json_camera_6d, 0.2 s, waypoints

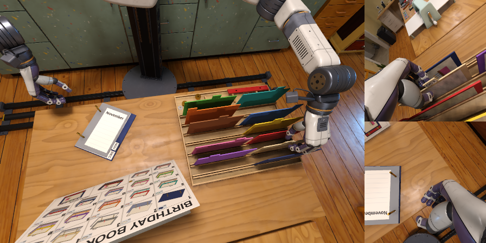R -430 -97 610, 54 24 81, -63 75 20, 31, tips 15 24 124, 21 70 125, 4 70 125, -13 71 121, -27 73 109. L 367 68 564, -8 39 92, -20 -91 37, 17, tips 16 -31 124, 21 -63 125, 4 -62 125, -13 -63 122, -28 -65 109. Base. Camera 656, 8 -39 -92
{"right": {"position": [-0.430, -0.097, 0.610], "rotation": [0.560, 0.613, -0.558, -0.627, 0.753, 0.197], "gripper": 0.031, "thumb": [0.015, 0.024, 0.124], "index": [0.021, 0.070, 0.125], "middle": [0.004, 0.070, 0.125], "ring": [-0.013, 0.071, 0.121], "little": [-0.027, 0.073, 0.109]}, "left": {"position": [0.367, 0.068, 0.564], "rotation": [-0.978, 0.152, -0.145, -0.195, -0.910, 0.366], "gripper": 0.017, "thumb": [0.016, -0.031, 0.124], "index": [0.021, -0.063, 0.125], "middle": [0.004, -0.062, 0.125], "ring": [-0.013, -0.063, 0.122], "little": [-0.028, -0.065, 0.109]}, "base": [0.000, 0.000, 0.000]}

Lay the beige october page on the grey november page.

{"right": {"position": [-0.430, -0.097, 0.610], "rotation": [0.560, 0.612, -0.558, -0.627, 0.753, 0.198], "gripper": 0.031, "thumb": [0.015, 0.024, 0.124], "index": [0.021, 0.070, 0.125], "middle": [0.004, 0.070, 0.125], "ring": [-0.013, 0.071, 0.121], "little": [-0.027, 0.073, 0.109]}, "left": {"position": [0.366, 0.072, 0.574], "rotation": [-0.979, 0.143, -0.144, -0.188, -0.908, 0.375], "gripper": 0.008, "thumb": [0.016, -0.036, 0.123], "index": [0.021, -0.060, 0.124], "middle": [0.004, -0.061, 0.125], "ring": [-0.013, -0.063, 0.122], "little": [-0.027, -0.065, 0.109]}, "base": [0.000, 0.000, 0.000]}
